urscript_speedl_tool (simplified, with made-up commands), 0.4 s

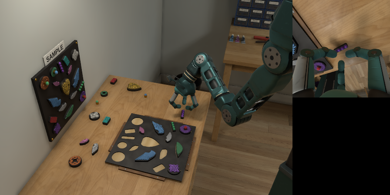R 171 859 1047, 0 100 -1, 95 0 31, 25, tips 0 -21 136, 18 10 137, -18 10 136. Base. Camera 906, 0 61 79, 100 0 0

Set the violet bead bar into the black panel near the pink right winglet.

speedl(in_tool([0.030, 0.011, 0.048, -0.01, 0.00, -0.03]), a=5)
rq_move(211)
set_thumb([0.000, 0.000, 0.000])
set_index([0.000, 0.000, 0.000])
set_middle([0.000, 0.000, 0.000])
set_base([0.000, 0.000, 0.000])
